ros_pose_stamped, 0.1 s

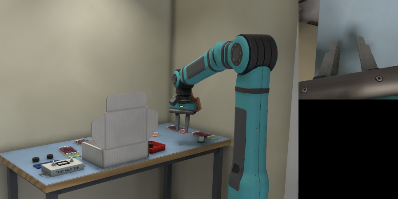R 343 -452 73, 0 1 -100, 99 -16 0, 30. Camera 77 1273 498, 23 -96 -17, -97 -24 2
pose: {position: {x: 0.3426, y: -0.4519, z: 0.0732}, orientation: {x: -0.761, y: -0.649, z: -0.005, w: 0.002}}
gripper: {position: 0.0296}

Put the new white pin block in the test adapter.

pose: {position: {x: 0.2925, y: -0.5010, z: 0.0636}, orientation: {x: -0.787, y: -0.617, z: 0.002, w: 0.000}}
